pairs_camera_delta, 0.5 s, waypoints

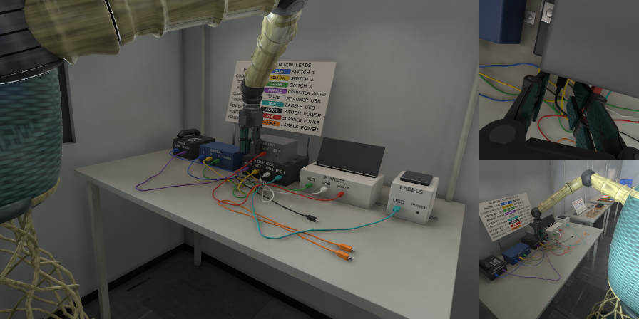R 37 -44 1187, -4 96 28, 79 20 -58, 36. Base. Camera 1188, 4 -96 -27

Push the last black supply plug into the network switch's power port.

position x=+18 y=-11 z=-72 rotation rx=-0.9 ry=+15.0 rz=+4.4 | base forward=+0 left=+0 turn_left=+0.0
